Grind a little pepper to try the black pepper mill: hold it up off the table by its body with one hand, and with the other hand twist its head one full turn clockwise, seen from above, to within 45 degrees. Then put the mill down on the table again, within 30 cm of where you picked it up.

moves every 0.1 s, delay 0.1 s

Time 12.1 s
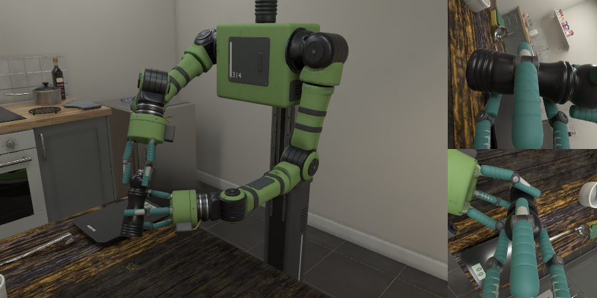C517 R453582444488589457462456419046e444557532 L449599439401501488500401489062e554590496

hold
hold
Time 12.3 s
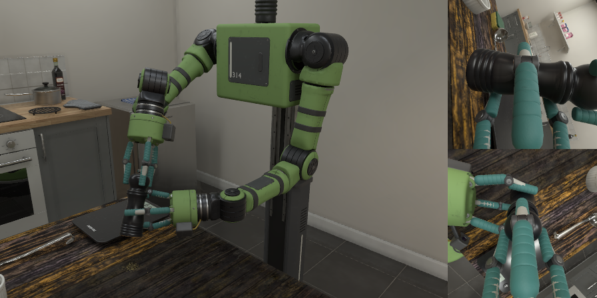C517 R453582444488589457442458430046e445558532 L449599439401500487502401489062e554590497

hold
hold
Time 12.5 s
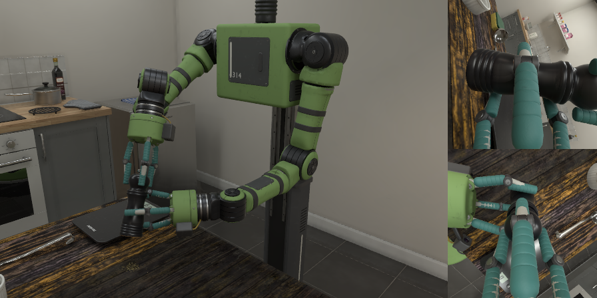C517 R453582444488589457440459431046e445559532 L449599439401500486502401489062e554590497

hold
hold
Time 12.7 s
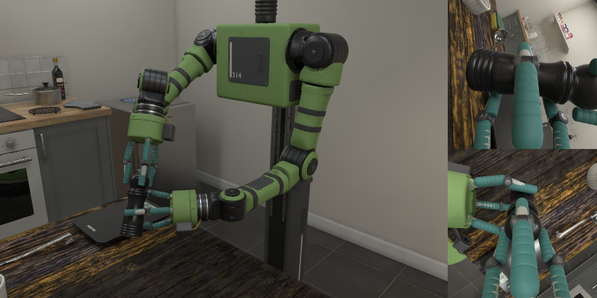C517 R453582444488589457440459431046e445559532 L449599439401500486502401489062e554590497

R500500500500500500527
hold
